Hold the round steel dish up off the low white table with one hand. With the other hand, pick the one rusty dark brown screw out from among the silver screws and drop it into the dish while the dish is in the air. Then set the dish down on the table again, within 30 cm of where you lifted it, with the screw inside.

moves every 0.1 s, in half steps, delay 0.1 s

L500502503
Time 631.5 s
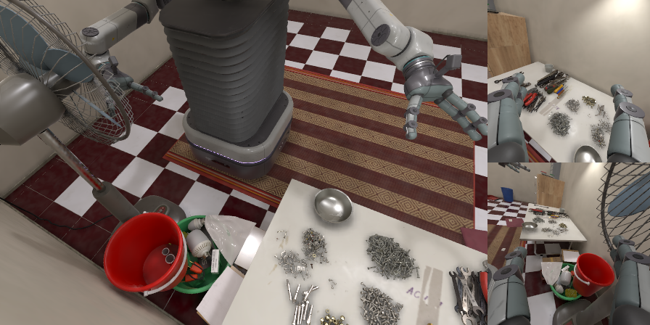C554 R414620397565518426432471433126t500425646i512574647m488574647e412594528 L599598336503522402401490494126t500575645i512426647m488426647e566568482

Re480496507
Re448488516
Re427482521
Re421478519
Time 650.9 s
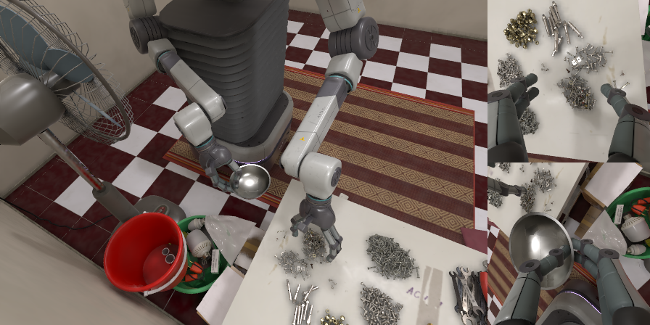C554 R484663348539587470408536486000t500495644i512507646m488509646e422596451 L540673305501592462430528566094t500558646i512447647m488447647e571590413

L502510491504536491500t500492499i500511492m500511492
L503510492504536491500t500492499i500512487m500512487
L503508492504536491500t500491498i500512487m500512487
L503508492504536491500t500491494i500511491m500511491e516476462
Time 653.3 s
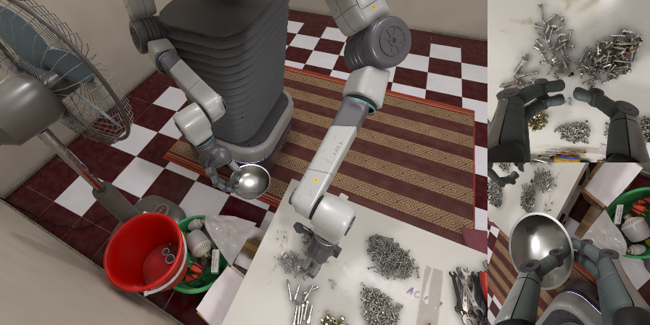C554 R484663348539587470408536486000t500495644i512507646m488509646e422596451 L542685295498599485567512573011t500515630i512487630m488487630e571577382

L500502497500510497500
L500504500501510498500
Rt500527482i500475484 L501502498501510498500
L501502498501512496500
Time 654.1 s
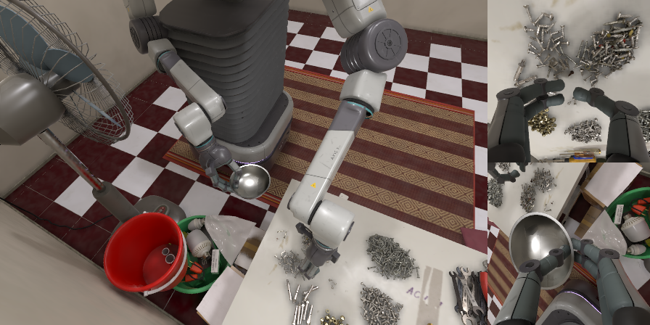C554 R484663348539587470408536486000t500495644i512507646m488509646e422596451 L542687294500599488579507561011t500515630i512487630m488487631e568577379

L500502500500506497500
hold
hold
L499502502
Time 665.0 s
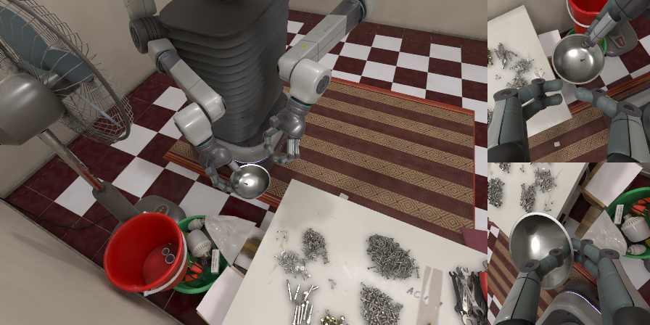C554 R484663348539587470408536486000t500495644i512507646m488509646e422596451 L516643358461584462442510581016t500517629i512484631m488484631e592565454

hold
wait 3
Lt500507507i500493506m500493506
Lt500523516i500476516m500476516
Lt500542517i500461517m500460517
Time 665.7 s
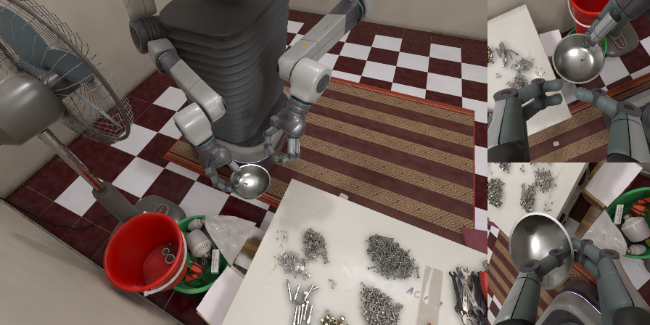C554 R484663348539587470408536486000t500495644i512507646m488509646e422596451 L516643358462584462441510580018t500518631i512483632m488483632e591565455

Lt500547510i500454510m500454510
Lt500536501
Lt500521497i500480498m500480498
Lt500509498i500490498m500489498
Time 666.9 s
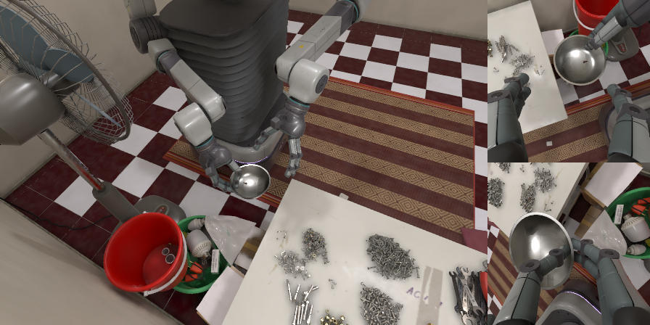C554 R484663348539587470408536486000t500495644i512507646m488509646e422596451 L515644358462584460434506575119t500569646i512433647m488433647e588568458

Rt500527483i500475485m500474486 L496510499506472509500t500497500i500504500m500504500
L496510499506470509500t500497500i500504500m500504500
L496508499507470510500i500504500m500504500
L497508500507470510500t500497500i500504500m500504500
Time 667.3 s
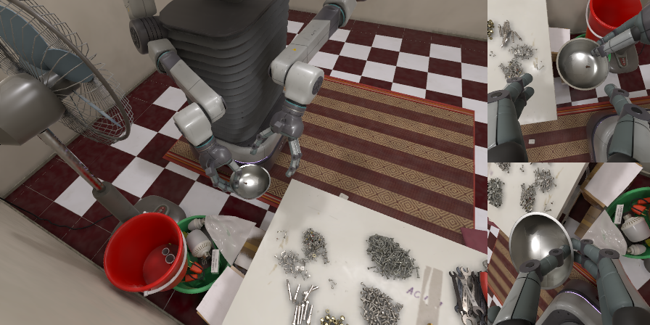C554 R484663348539587470408536486000t500495645i512507646m488508646e422596451 L515646357465583456419497559110t500565646i512438647m488438647e579573464

L497510500507470510500t500497500i500504500m500504500
L496510499507468510500t500497500i500504500m500504500
L496508499508470509500t500497500i500504500m500504500
L496508499507470508500t500497500i500504500m500504500
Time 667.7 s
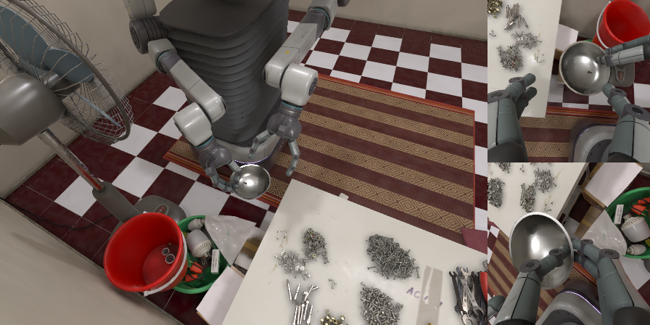C554 R484663348539587470408536486000t500495645i512507646m488508646e422596451 L514648357469583454409487539102t500561646i512443647m488442647e568578470

L496510499506470509500t500497500i500504500m500504500
L496510499507468510500t500497500i500504500m500504500e445516514
L497508498507470510500t500497500i500504500m500504500
L497508498507470510500t500496500i500504500m500504500
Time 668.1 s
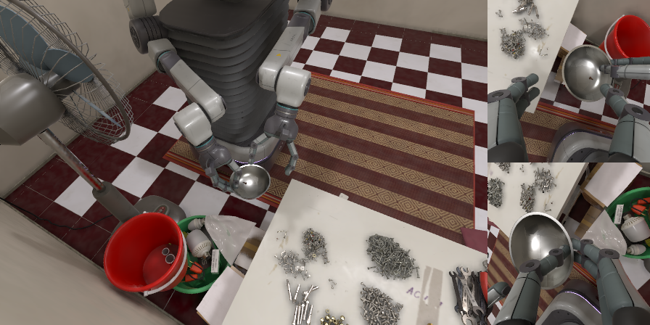C554 R484663348539587470408536486000t500495645i512507646m488508646e422596450 L513650356474584452403478514093t500557646i512448647m488447647e553583475

L496510499506470509500i500504500m500504500
L496510499506472509500t500496500i500504500m500504500
L497512498507474508500t500496500i500504500m500504500
L498516496505480506500i500504500m500504500e469512495
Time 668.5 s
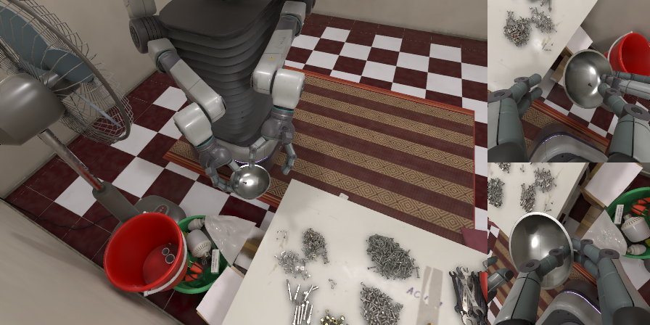C554 R484663348539587470408536486000t500495645i512507646m488508646e422596450 L513652356478584451405471492084t500553646i512452647m488452647e541585477

L495522494502486504500t500496500i500504500m500505500e493510490
L493526492t500496500i500504500m500505500e512510484
L494528491500498500500t500496500i500504500m500505500e510510483
L496524492t500496500i500505500m500505500e503510485
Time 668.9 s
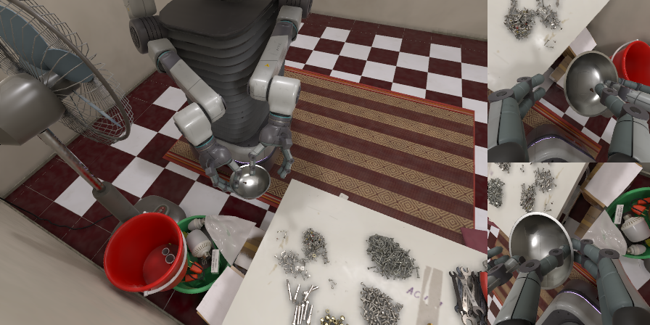C554 R484663348539587470408536486000t500495645i512507646m488508646e422596451 L512657354480585451406470486075t500548646i512456647m488457647e541587474

L496520495t500497500i500505500m500505500
L498520496t500497500i500505500m500505500
L499516494t500497500i500505500m500505500
Lt500497500i500505500m500505500
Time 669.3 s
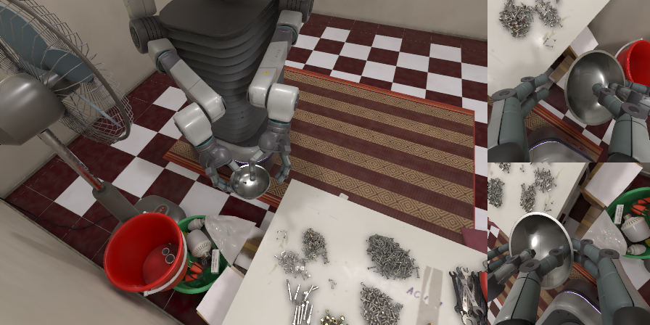C554 R484663348539587470408536486000t500495645i512507646m488508646e422596451 L511661353480585451406469486067t500545646i512461647m488462647e541589472

Lt500496500i500505500m500505500
L499500502t500496500i500505500m500505500
Lt500496500i500505500m500505500
Lt500495500i500506500m500505500
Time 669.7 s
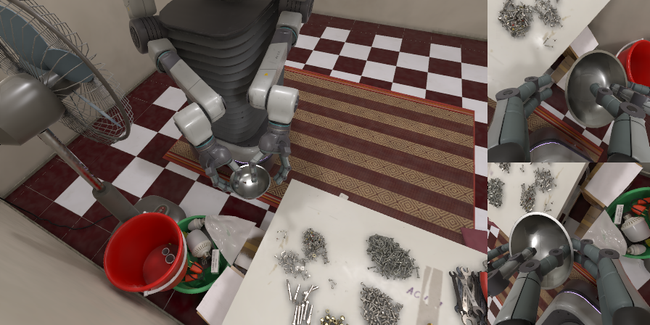C554 R484663348539587470408536486000t500495645i512507646m488508646e422596451 L511661352480585451406469486057t500541646i512467647m488467647e540589472

Lt500495500i500506500m500506500
Lt500495500i500506500m500506500
Lt500495500i500506500m500506500
Lt500494500i500506500m500506500
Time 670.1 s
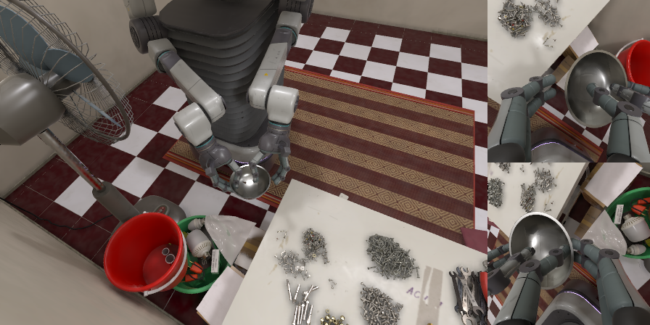C554 R484663348539587470408536486000t500495645i512507646m488508646e422596451 L511661352480585451406469486046t500536646i512473647m488473647e540589472

Lt500494500i500506500m500506500
Lt500494500i500506500m500506500
Lt500494500i500506500m500506500
Lt500494500i500506500m500506500
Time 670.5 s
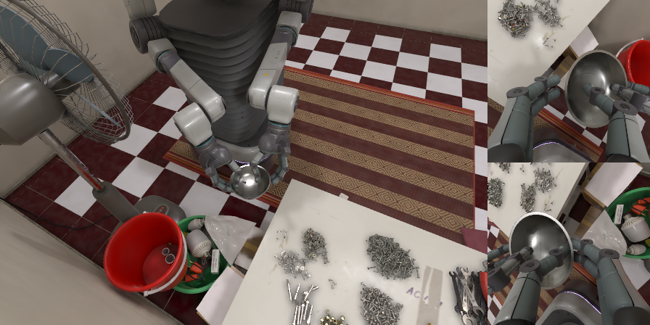C554 R484663348539587470408536486000t500495645i512507646m488508646e422596451 L511661352480585451406469486030t500528646i512481647m488481647e540589472

Lt500494500i500506500m500506500
Lt500494500i500506500m500506500
Lt500494500i500506500m500506500
Lt500494500i500506500m500506500
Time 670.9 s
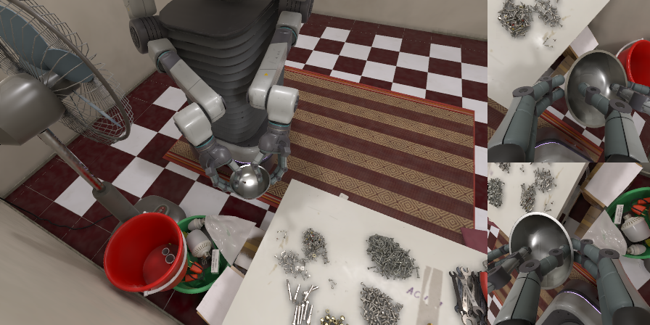C554 R484663348539587470408536486000t500495645i512507646m488508646e422596451 L511661352480585451406469486018t500522646i512487647m488487647e540589472

Lt500494499i500506499m500506499
Lt500494499i500506499m500506499
Lt500494500i500505500m500505500
Lt500495500i500501500m500500499
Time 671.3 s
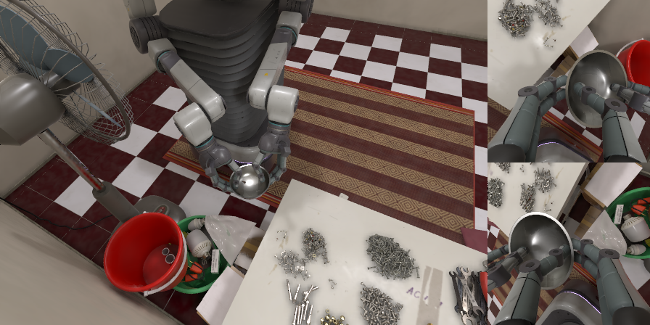C554 R484663348539587470408536486000t500495645i512507646m488508646e422596451 L511661352480585451406469486006t500515645i512493647m488492647e540589472

Lt500495500i500499500m500499500
Lt500495500
Lt500495500
Lt500498499i500503499m500502499
Lt500487493i500513494m500512495
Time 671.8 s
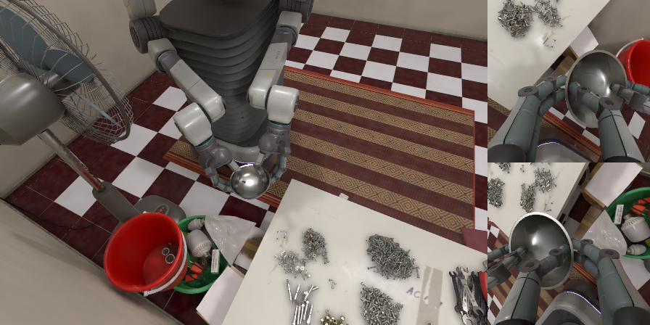C554 R484663348539587470408537486000t500495645i512507646m488508646e422596451 L511661352480585451406469486000t500508646i512491647m488491647e540589472

Lt500477485i500522488m500521489
Lt500471480i500526485m500525486
Rt500525484i500478487m500477488 Lt500472481
Rt500512494i500489495m500489495 Li500524487
Rt500499500i500500501m500500501
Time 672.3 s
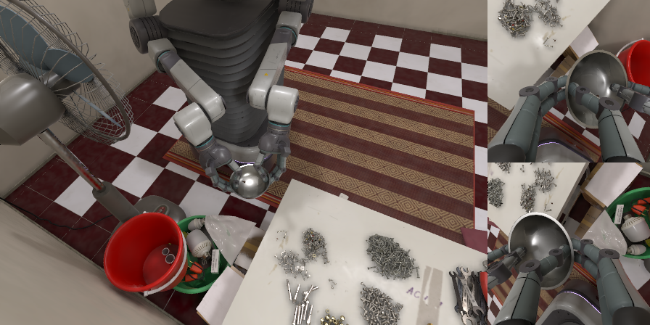C554 R484663348539587470408537486000t500495645i512507646m488508646e422596451 L511661352480585451406470486000t500506644i512494646m488494646e540589472

Rt500499500i500501500m500501500
Rt500499500i500502500m500501500
Rt500499499i500502499m500502499
Rt500497499i500503499m500503499
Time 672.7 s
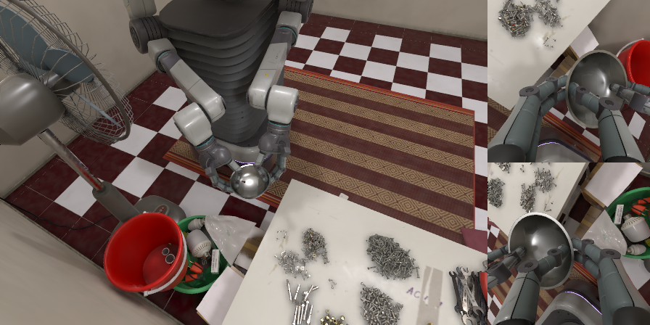C554 R484663348539587470408537486000t500492645i512509646m488511647e422596451 L511661352480585451406470486000t500506644i512494646m488494646e540589472

Rt500491500i500507500m500507500
Rt500490500i500506500m500506500
Rt500494501i500504501m500503501
hold
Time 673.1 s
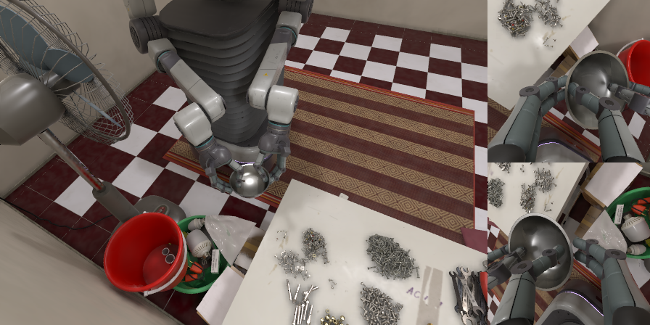C554 R484663348539587470408537486015t500483645i512515646m488517647e422596451 L511661352480585451406470486000t500506644i512494646m488494646e540589472

Rm500499500
hold
hold
R495486504t500496500i500504500m500503500
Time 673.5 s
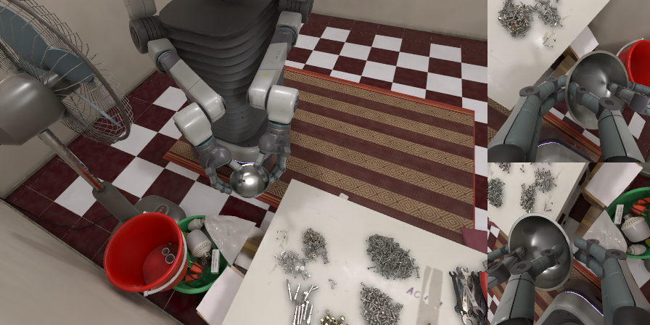C554 R484663348539587470408537486015t500483646i512516647m488516647e422596451 L511661352480585451406470486000t500506644i512494646m488494646e540589472

R491470508t500491500i500509500m500509500
R483454517t500491500i500509500
R473444527
R465438537e461516536
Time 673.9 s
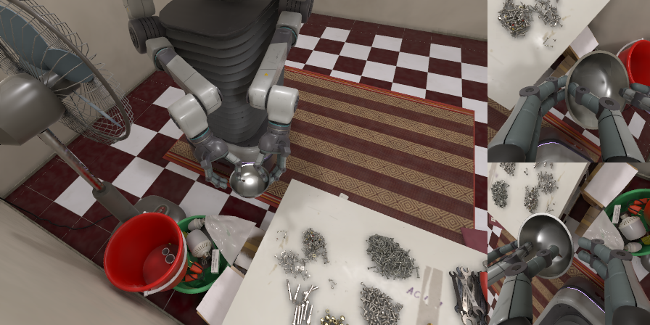C554 R482655350539587470408537486030t500475646i512523647m488523647e420597453 L511661352480585451406470486000t500506644i512494646m488494646e540589472

R461440543 L503502500
R466454539 L518506499502496501500
R477470528 L538514499502492501500
R489486514 L561522498502488501500
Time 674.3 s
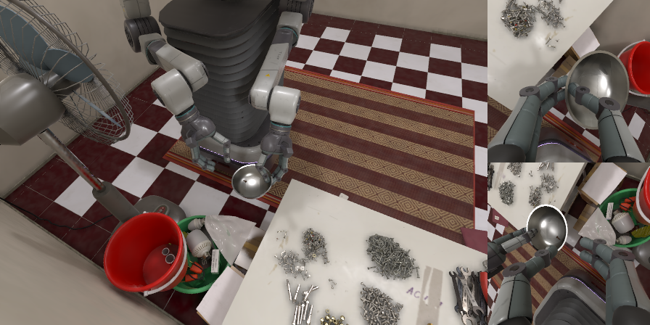C554 R474644359539587470408537486034t500474646i512525647m488525647e412601462 L515663352481585451406469483000t500506644i512494646m488494646e541589472

L580528497503484502500e524498495
L591530495502482504500e529498491
L596532494502480504500e527498490
L595532496503480502500e527500487
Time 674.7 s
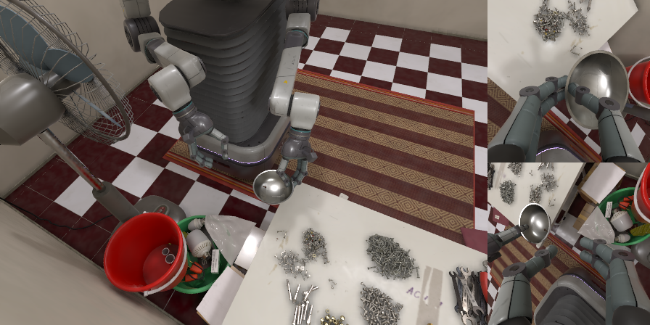C554 R474643359539587470408537486034t500474646i512525647m488525647e411601463 L534669351485586450410467470000t500506644i512494646m488494646e547589470

L595530496503480502500e526502485
L595530496503480502500e525504483
L594532495503480502500e523504479
L589538494502482501500e520506473
